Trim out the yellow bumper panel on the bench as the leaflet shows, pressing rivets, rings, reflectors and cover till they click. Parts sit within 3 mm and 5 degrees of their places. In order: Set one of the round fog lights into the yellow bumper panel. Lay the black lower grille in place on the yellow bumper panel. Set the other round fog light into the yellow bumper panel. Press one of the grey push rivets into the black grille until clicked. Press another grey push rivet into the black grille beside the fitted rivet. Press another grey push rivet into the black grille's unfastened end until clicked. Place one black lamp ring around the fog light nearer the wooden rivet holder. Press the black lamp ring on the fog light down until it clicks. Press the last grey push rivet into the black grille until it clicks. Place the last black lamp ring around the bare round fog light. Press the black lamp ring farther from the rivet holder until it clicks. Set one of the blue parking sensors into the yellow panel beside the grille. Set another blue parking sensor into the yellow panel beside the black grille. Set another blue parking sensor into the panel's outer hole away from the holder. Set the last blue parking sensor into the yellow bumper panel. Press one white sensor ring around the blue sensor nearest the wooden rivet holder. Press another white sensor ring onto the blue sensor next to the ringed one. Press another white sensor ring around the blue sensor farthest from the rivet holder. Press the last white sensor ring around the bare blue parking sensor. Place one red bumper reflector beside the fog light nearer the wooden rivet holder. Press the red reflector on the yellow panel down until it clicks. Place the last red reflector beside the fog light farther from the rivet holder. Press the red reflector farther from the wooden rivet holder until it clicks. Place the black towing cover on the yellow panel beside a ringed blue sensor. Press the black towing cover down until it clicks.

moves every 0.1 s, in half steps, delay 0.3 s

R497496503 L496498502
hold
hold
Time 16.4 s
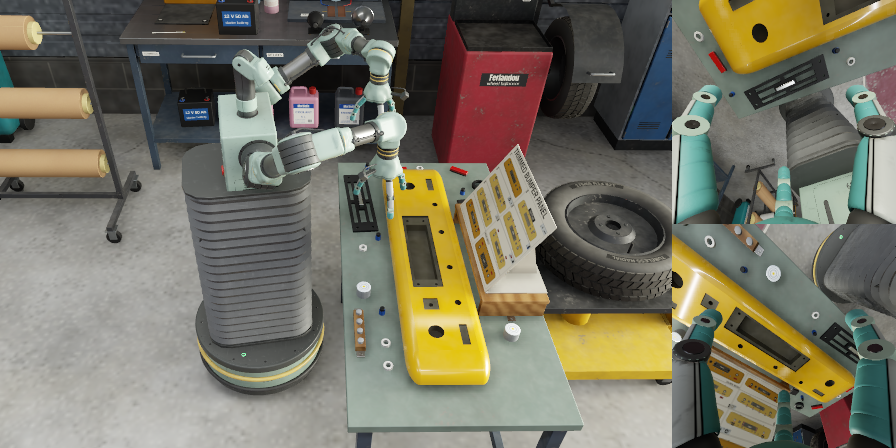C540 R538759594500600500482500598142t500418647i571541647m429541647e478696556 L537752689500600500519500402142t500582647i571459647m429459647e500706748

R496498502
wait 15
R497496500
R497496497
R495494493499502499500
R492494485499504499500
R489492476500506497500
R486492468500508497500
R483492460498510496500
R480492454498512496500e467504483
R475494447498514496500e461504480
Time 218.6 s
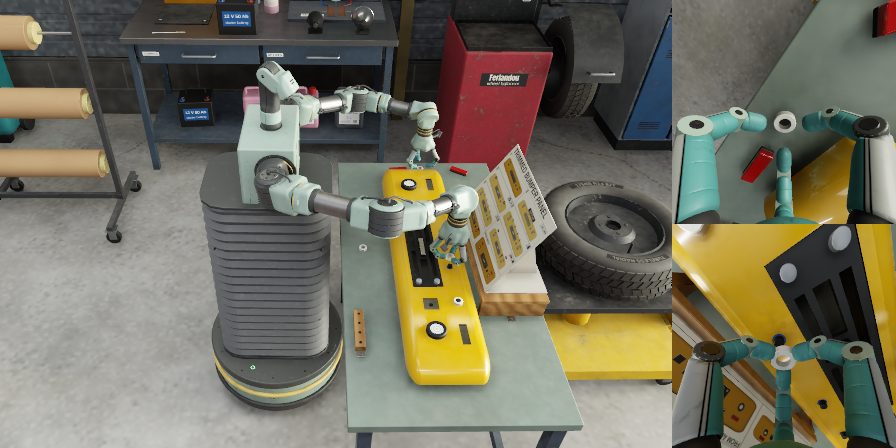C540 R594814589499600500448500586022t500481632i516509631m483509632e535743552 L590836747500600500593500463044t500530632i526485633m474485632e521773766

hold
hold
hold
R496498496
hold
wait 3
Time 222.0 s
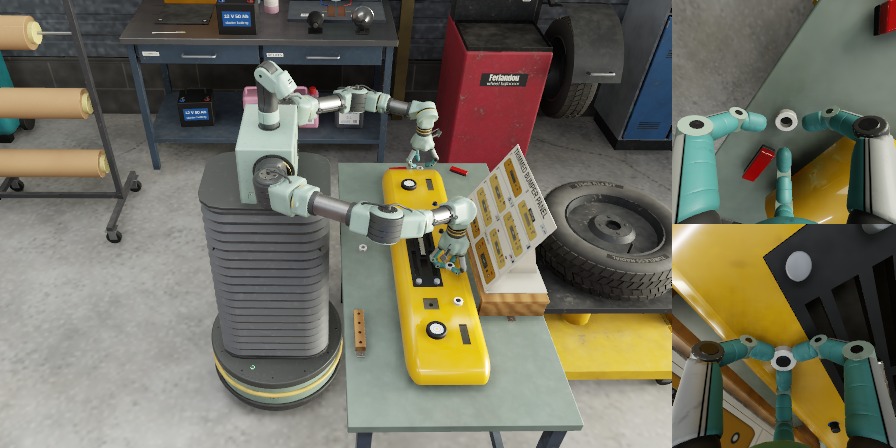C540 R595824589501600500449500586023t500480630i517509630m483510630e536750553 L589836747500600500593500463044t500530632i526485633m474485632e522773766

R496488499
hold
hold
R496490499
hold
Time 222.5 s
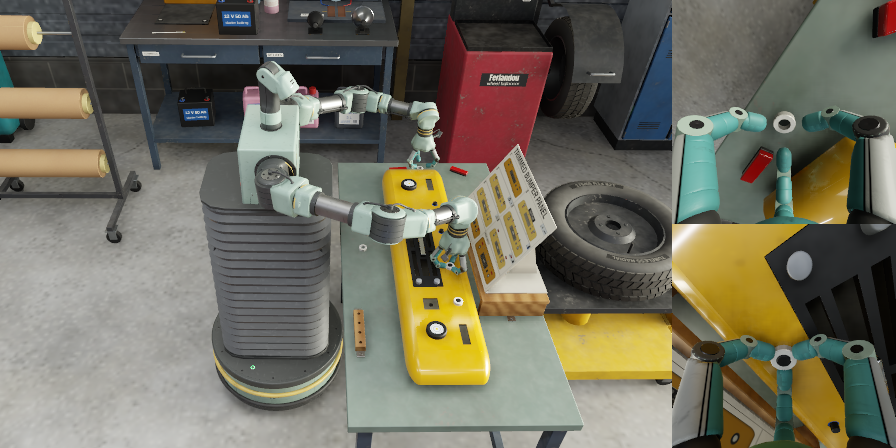C540 R595824589500600500448500586022t500481631i517508631m484510631e536749553 L590836747500600500593500463044t500530632i526485633m474485632e521773766

hold
Rt500509494i487493491m512492491
R496490499t500500499i499500500m501500500
R496474499t500498500i501501500m499501500
R492458500t500497500i502501500m498501500
R470448515500498500500t500496500i503502499m497501499
R441450532500494500500t500491500i508505500m492504500
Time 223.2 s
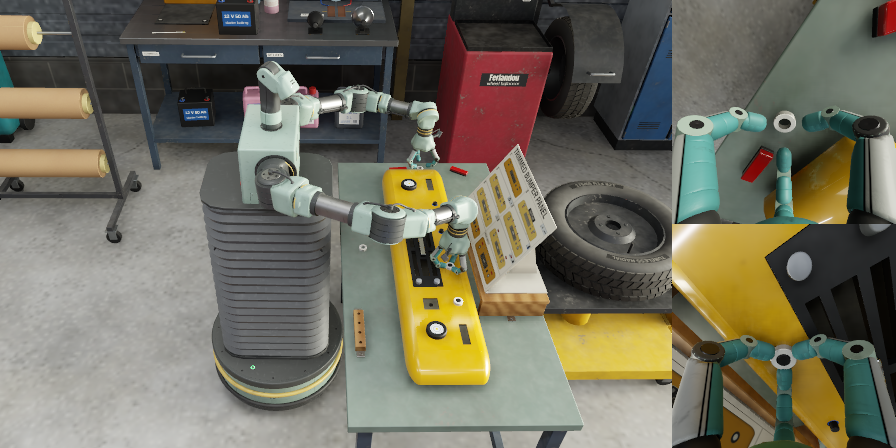C540 R595824589500600500448500586023t500480631i517509632m484510632e536749552 L590836747500600500593500463044t500530632i526485633m474485632e521773766

R406460555500490500500t500492501i507505501m492504501
R380470569500486500500e478470471
R362484580500484500500
R352494584500484500500
R348506586501484501500i501501500
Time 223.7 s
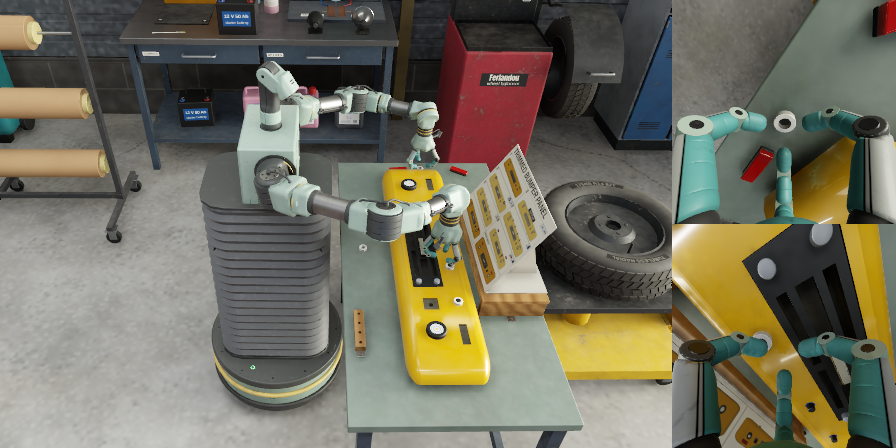C540 R586815593500600500446500584040t500471632i524513632m476514632e533744549 L590836747500600500593500463044t500530632i526485633m474485632e521773766

R349514584501484501500
R352522584501484501500
R352532584501482501500
R356544583501484501500
R363558578501484501500e541546562
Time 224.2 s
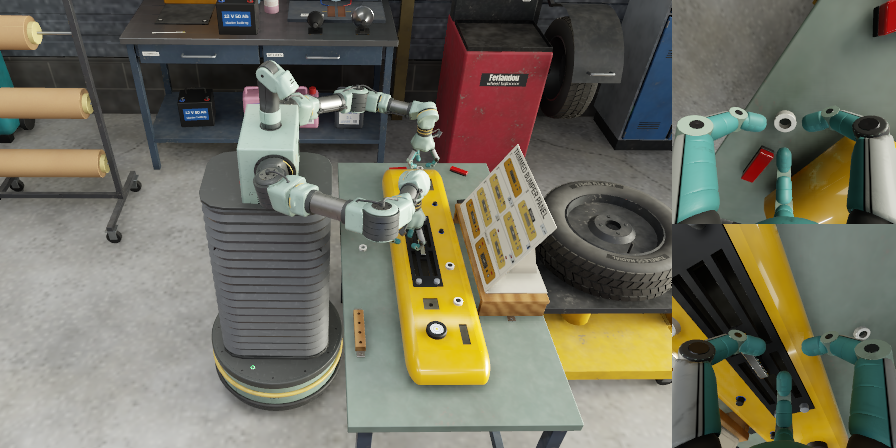C540 R559816609501600500437501578043t500470632i526515632m475515632e531741546 L590836747500600500593500463044t500530632i526485633m474485632e521772766

R385568566501488501500
R410576551501490501500
R439572531
R461562519500496500500
R479542508
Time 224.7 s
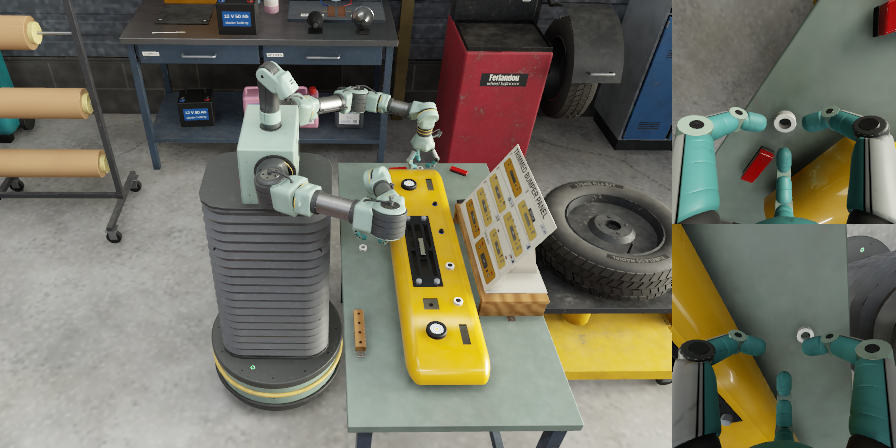C540 R534826624500600500430500571044t500470632i526515632m475515632e537748555 L590836747500600500593500463044t500530632i526485633m474485632e521773766

hold
hold
hold
hold
L497514497t500498500i496502500m503502500
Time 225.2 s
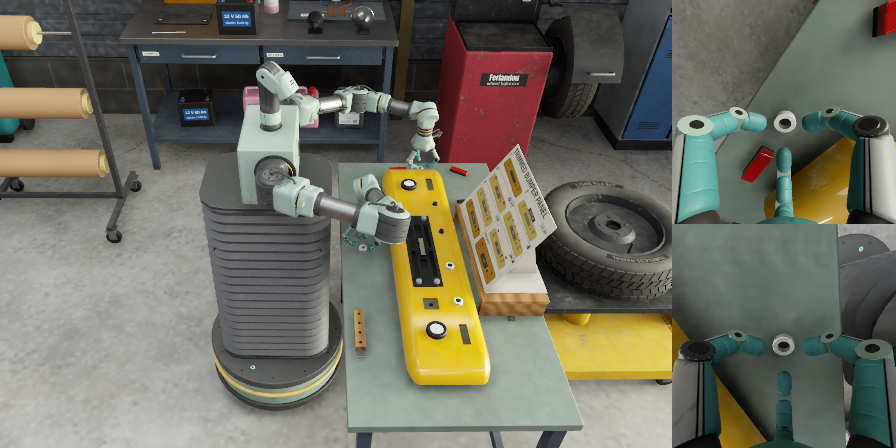C540 R528835627500600500428500569044t500470632i526515632m475515632e540757561 L590836747500600500593500463044t500530632i526485633m474485632e521773766

L498530496501500501500m504503500
L498534496t500494500i496503500
L498528496i496503500m504502500
Lt500496500i496503500m504502500
Lt500497500i495502500m504502500
Lt500497500i495502500m504502500
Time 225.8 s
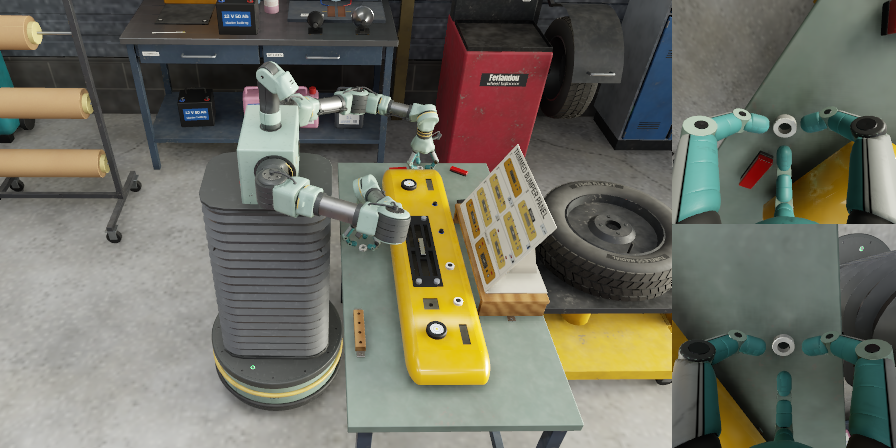C540 R528836627500600500428500569044t500470632i526515632m475515632e540757561 L590839747500600500593500463037t500528632i522487633m477487632e522775765

Lt500497500i495502500m504502500
Lt500496500i495503500m504502500
Lt500498498i495503497m505503497
Lt500490493i486508488m514508489
Lt500484488i478513479m522513480
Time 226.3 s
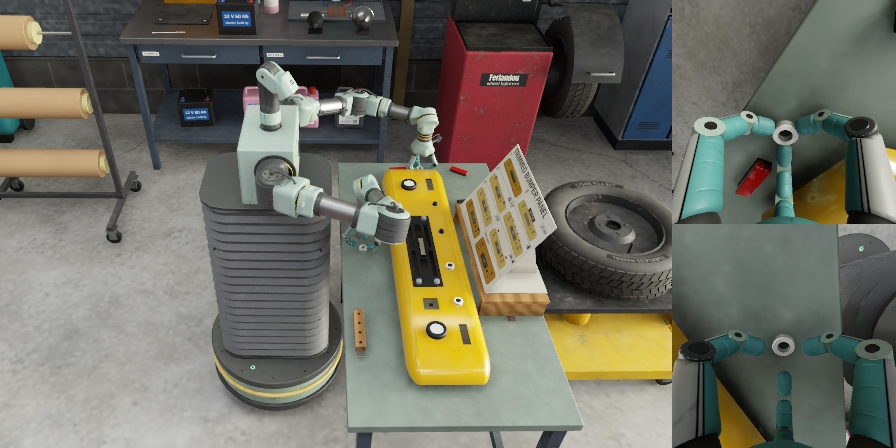C540 R528836627500600500428500569044t500470632i526515632m475515632e540757561 L590841747499600500593501463025t500522633i516490633m482490633e522776765

Lt500482488i477513479m523513480
hold
Li478514481
Lm524513480
Lt500486491i482512485m520511484
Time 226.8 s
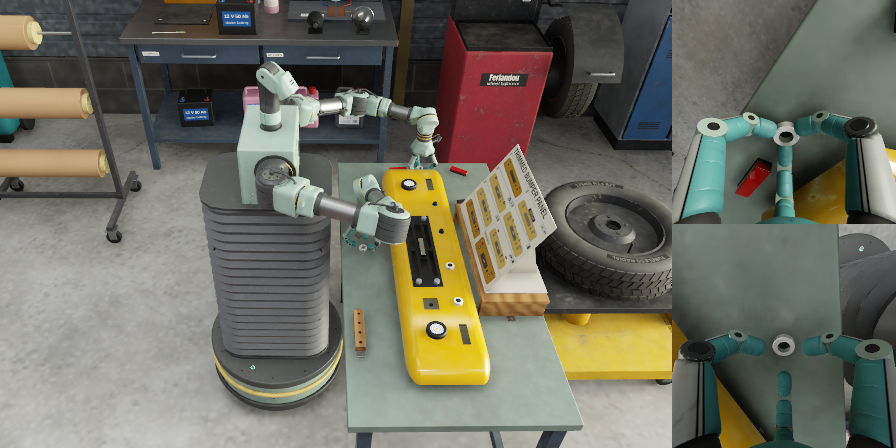C540 R528836627500600500428500569044t500470632i526515632m475515632e540757561 L590841747499600500593501463022t500521632i514491631m483491632e522776765

Lt500489493i485511488m518509487
hold
hold
hold
L497496497
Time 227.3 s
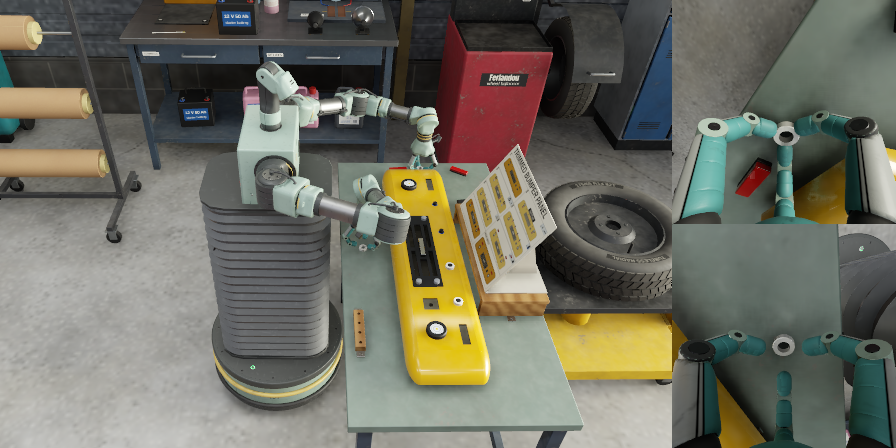C540 R528836627500600500428500569044t500470632i526515632m475515632e540757561 L590841747499600500593501463022t500521632i514491632m483491632e522776765

hold
Lt500487492i484511487m519509486
hold
Li483512486m519510485
Lt500486491i483512485m520510484
hold
L497494497i482513484m521511484
L497488497t500485490m521511483
L498474496i481513483m522511482
L498456496m522512482
L499430486t500484489i480514482m522512481
L499402472
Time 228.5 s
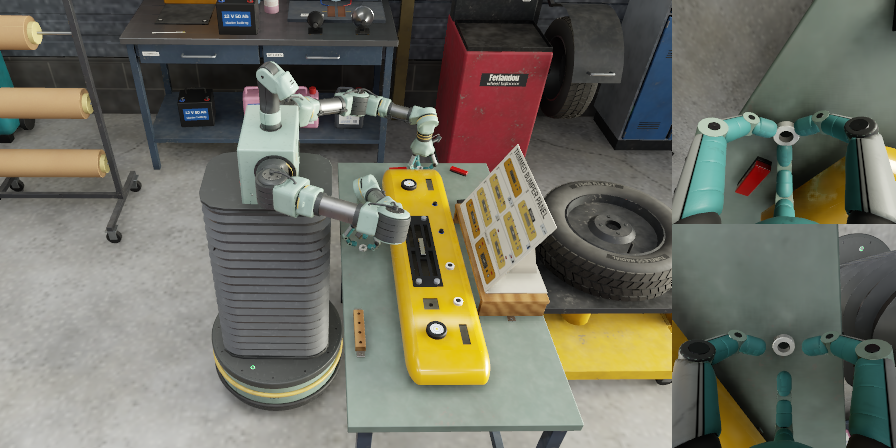C540 R528836627500600500428500569044t500470632i526515632m475515632e540757561 L590841747499600500593501463022t500521632i515491632m483491632e522776765

L500380443m523512481
L502372409
L503378375
L504394351
L504412336
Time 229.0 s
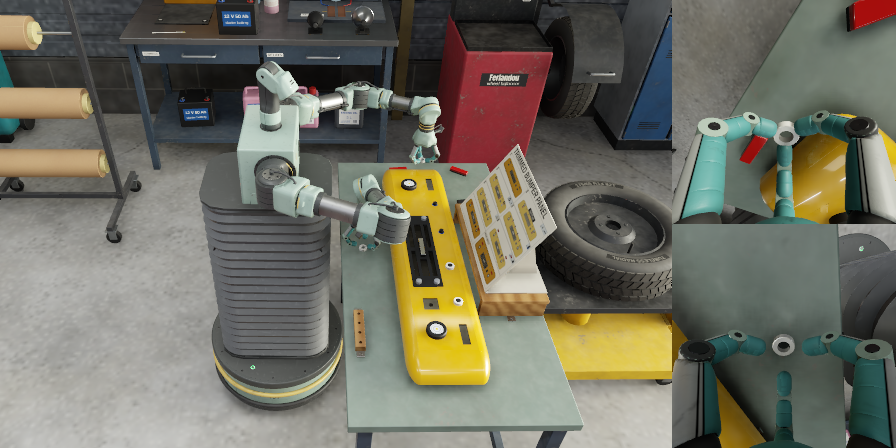C540 R528836627500600500428500569044t500470632i526515632m475515632e540757561 L590826742500600500593500463022t500521632i515491632m483491632e523769765

L504430324e564472401
R499498499 L504446319e567480385
L505460314e561490374
L503474313
L505486312
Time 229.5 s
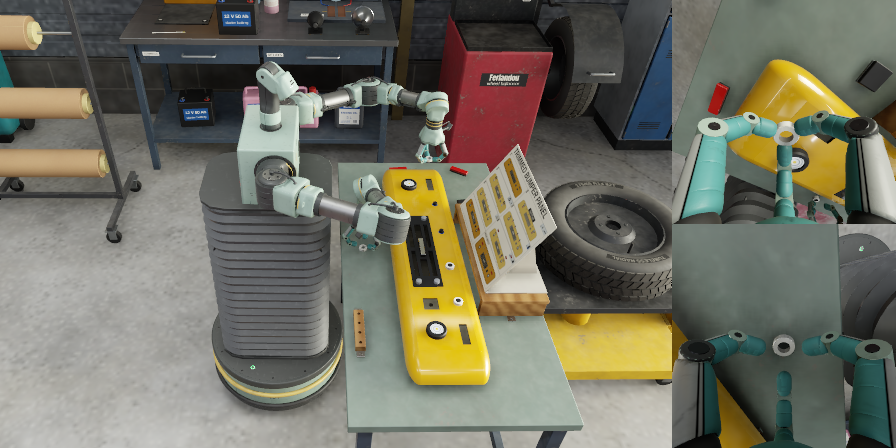C540 R528836627500600500428500570044t500470632i526515632m475515632e540757561 L592808714500600500593500463022t500521632i515491632m483491632e532758754

L504508324
L502528347
L501544387
L499556434
L497550470
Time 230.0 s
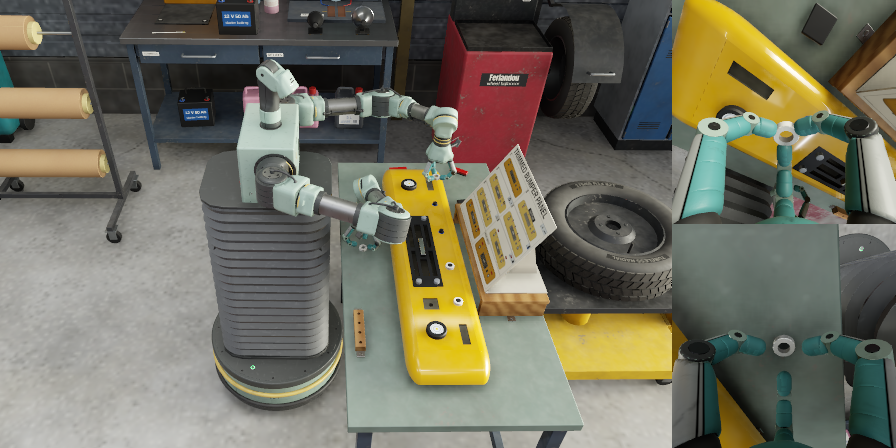C540 R528836627500600500428500569044t500470632i526515632m475515632e540757561 L594805679499600500593501463022t500521632i515491632m483491632e543757730

hold
L497514500
hold
hold
hold
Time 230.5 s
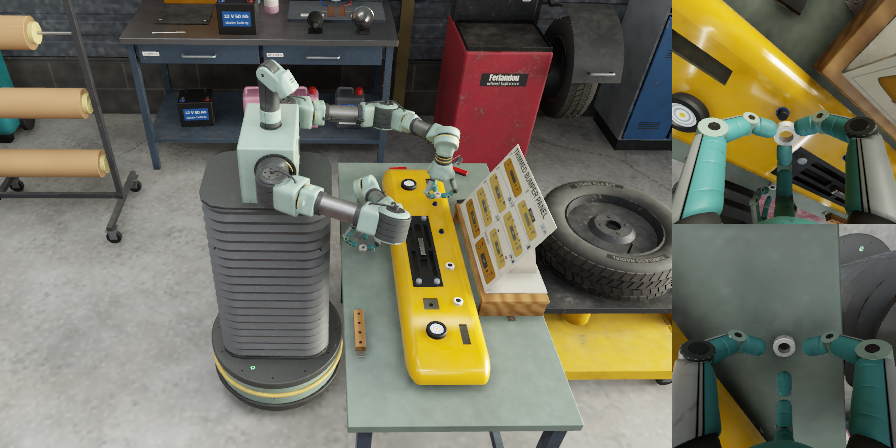C540 R528836627500600500428500569044t500470632i526515632m475515632e540757561 L594814668499600500593501464022t500521632i515491632m483491632e545762718

hold
hold
L497498503
hold
L497498503
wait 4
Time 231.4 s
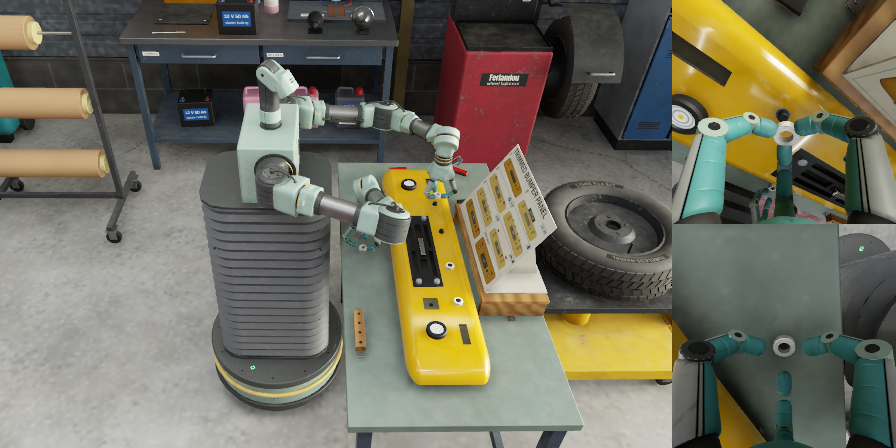C540 R528836627500600500428500569044t500470632i526515632m475515632e540757561 L594814668499600500593501463022t500521632i515491632m483491632e545762718

hold
L494514503
L492530506
L492538506500500497500
L493536505
L494530503
L496526502
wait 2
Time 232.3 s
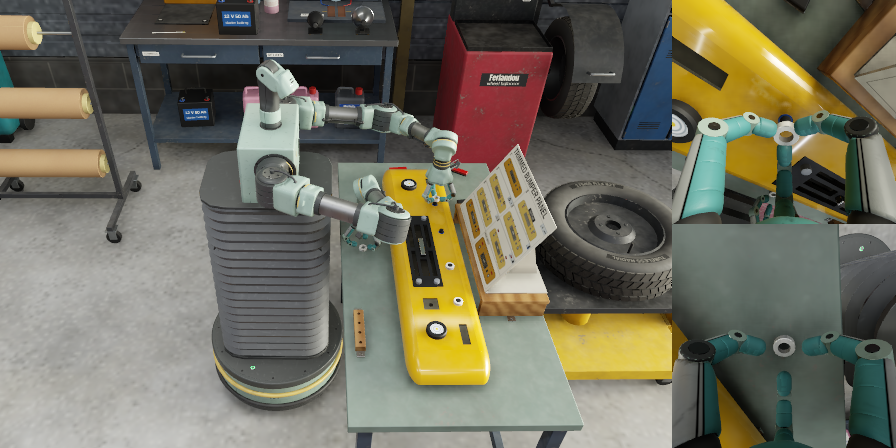C540 R528836627500600500428500569044t500470632i526515632m475515632e540757561 L593819669500600500593500463022t500521632i515491632m483491632e545766720

hold
hold
Li481515482
L497498500
L497500500
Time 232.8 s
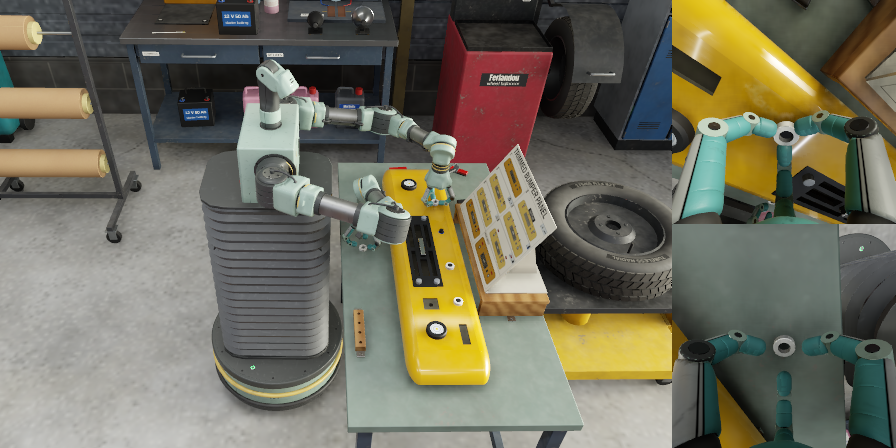C540 R528836627500600500428500569044t500470632i526515632m475515632e540757561 L593823669501600500593500463022t500521632i515491632m483491632e544768720

L497506500
L499514501
L499518501t500483489i479515481m523513480
L499522501
L497530503
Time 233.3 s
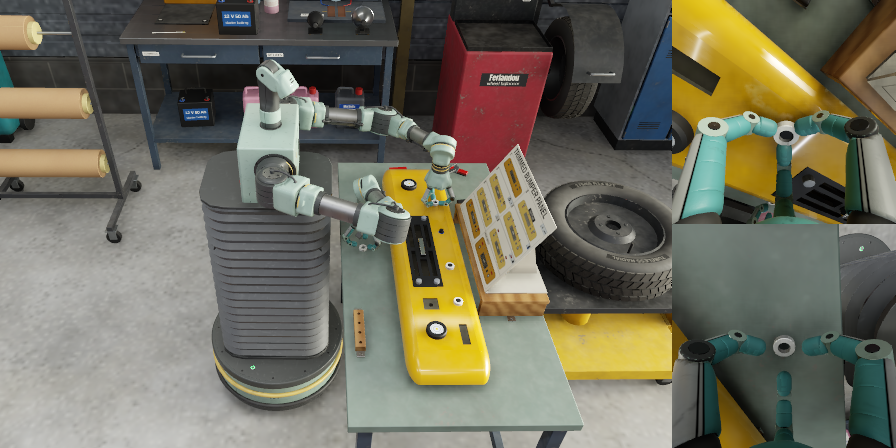C540 R528836627500600500428500569044t500470632i526515632m475515632e540757561 L593823669501600500593499463022t500521632i515492632m483491632e544769720

L497536503
Lt500483489i477513480
L497532503
L497518503
L497502503
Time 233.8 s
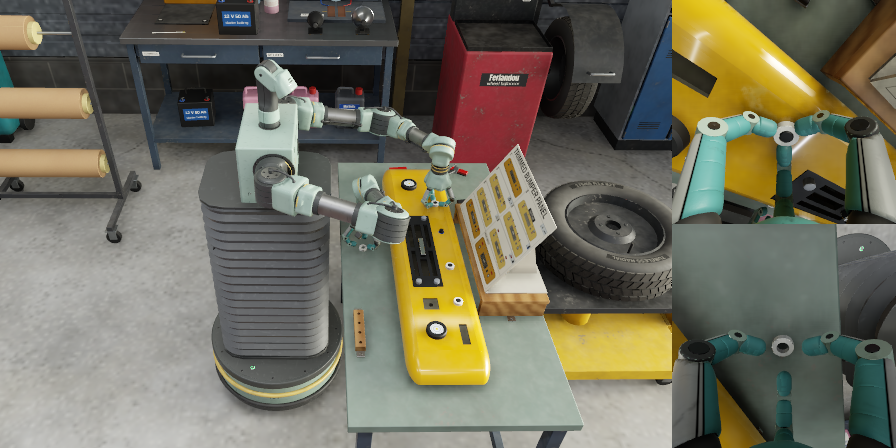C540 R527835627500600500428500569044t500470632i526515632m475515632e540757561 L593824668502600500593498463023t500521631i515492631m483491631e544770720

L497494503
L497490503
L497490503
L497490503500498500500
hold
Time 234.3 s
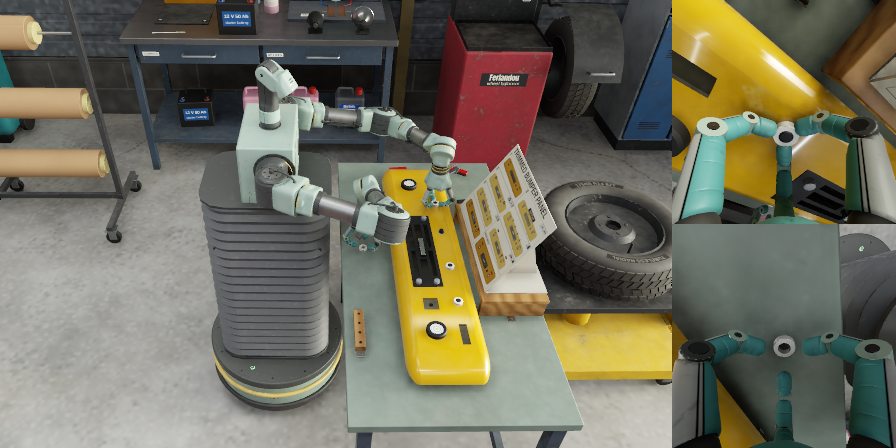C540 R528836627500600500428500570044t500470632i526515632m475515632e540757561 L593824668501600500593500463023t500521631i515491631m483490631e544769720

hold
hold
L497492500t500491494i487508490m513507491
L497490500t500500499i500501500m501500500
L497474500t500502500i501499500m499499500
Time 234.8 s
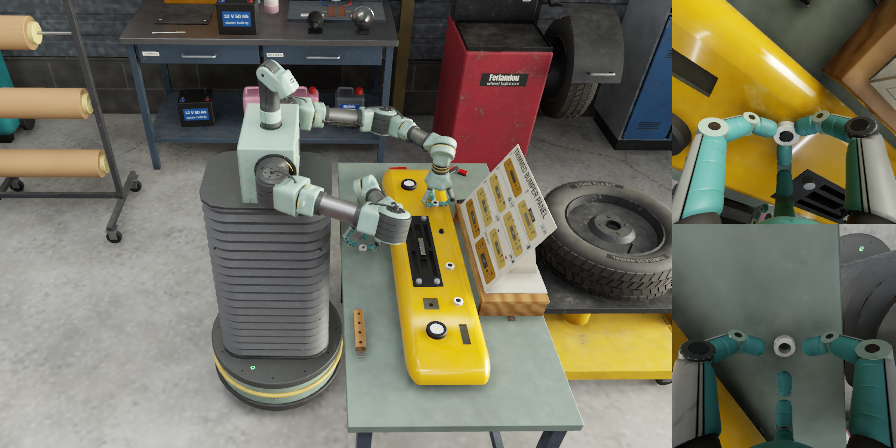C540 R528836627500600500428500570044t500470632i526515632m475515632e540757561 L593824669500600500593500464022t500521632i515491632m483491632e544769720

L495458506500496500500t500503500i503499500m498499500
L487448532500478500500t500504500i503498499m497498499
L476450562500454500500t500505500i507496500m495497500
L466458593500430500500i507496500
L458470614500416500500t500502501m497498501e469492610
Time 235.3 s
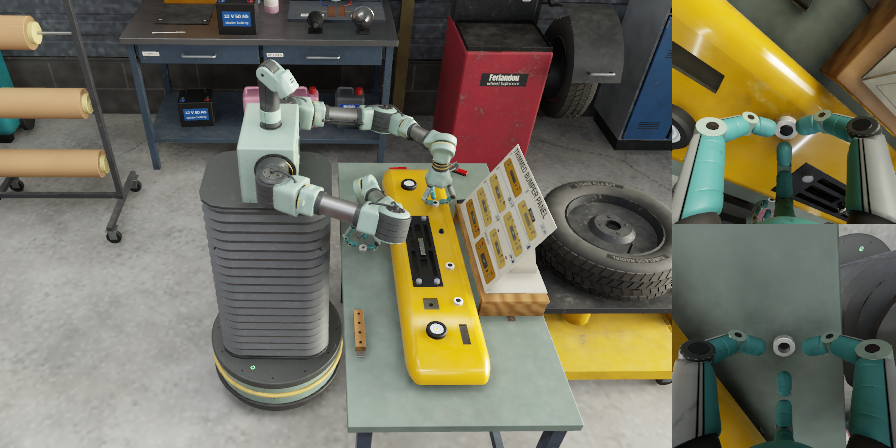C540 R528836627500600500428500569044t500470632i526515632m475515632e540757561 L593820669500600500594500465026t500523632i516491632m482490632e544767720

L454482624500408500500t500500501e464504611
L454490627500406500500e457510609
L454494627499404501500e451518604
L454496627500404500500e445508604
L454500627500404503500e441506600
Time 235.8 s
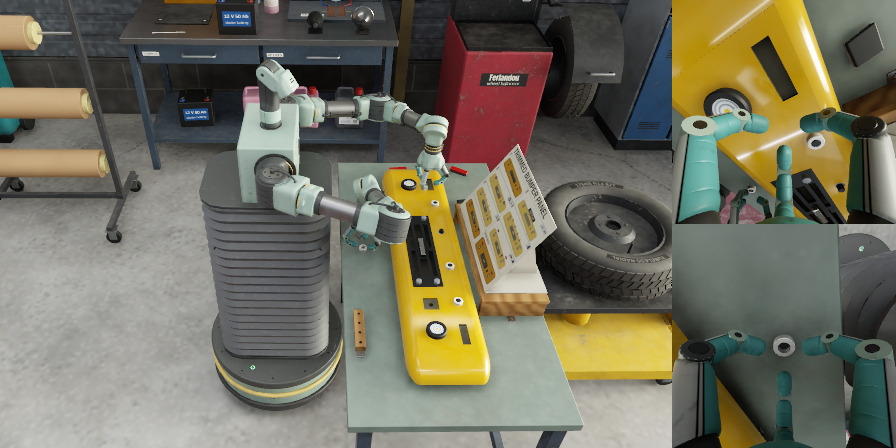C540 R528836627500600500428500569044t500470632i526515632m475515632e540757561 L587814687501600500599499510038t500527633i523487632m477487632e540764737

L453504625501404501500
L453508625500404503500
L453512625500404500500
L454518627500404500500e421518583
L456524625500406500500e423514576
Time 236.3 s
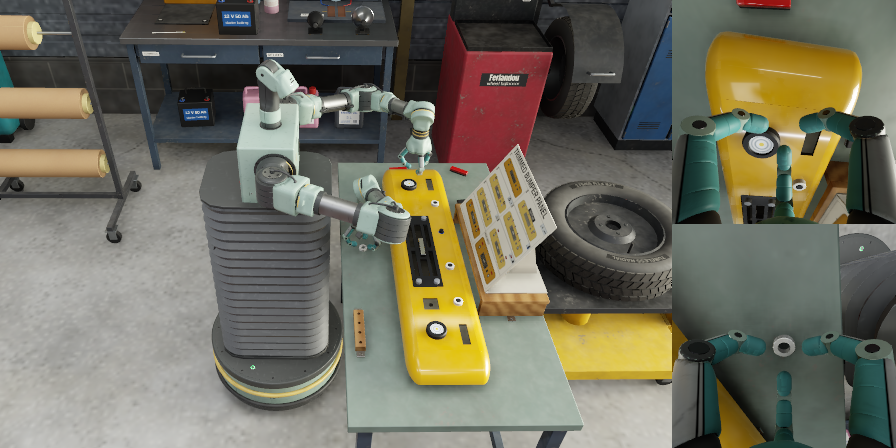C540 R528836627500600500428500569044t500470632i526515632m475515632e540757561 L579814711500600500574500567038t500527633i523486632m477487633e529767757

L458534616500410500500e424520566
L461542605501418501500
L468548579501438501500
L478546553501458501500
L487532529501478499500
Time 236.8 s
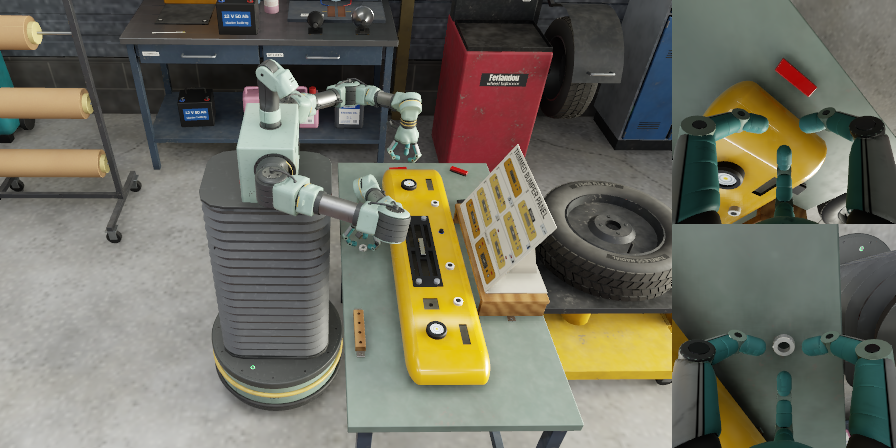C540 R528836627500600500428500569044t500470632i526515632m475515632e540757561 L570819734500600500522500598038t500527633i523486632m477487633e514770773

L495518512
L497506503501496499500
hold
hold
hold
